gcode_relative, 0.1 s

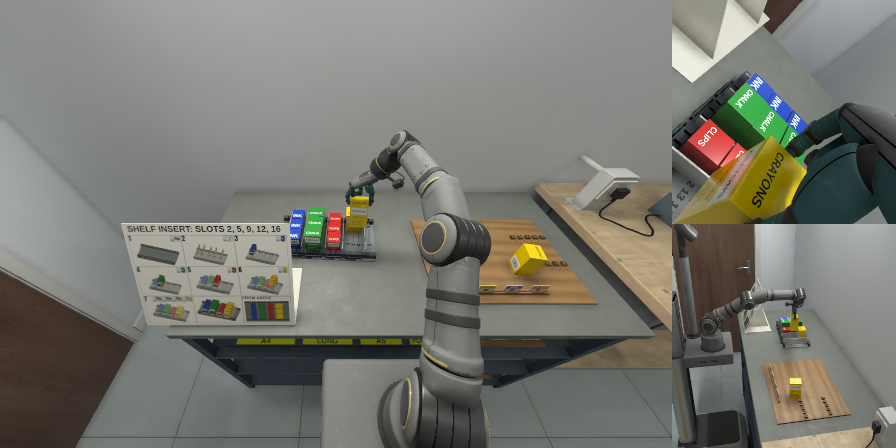R 586 86 198, 0 -1 -100, 11 99 -1, 36, tips 12 5 105, 13 70 105, 6 37 53. Base. Head 0 46. Camera 21 159 682, 70 0 -72, 0 -100 0

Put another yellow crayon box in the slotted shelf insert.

G91 G1 X0.3 Y0.2 Z-12.5 A0.0 B0.0 C0.0 S20.6
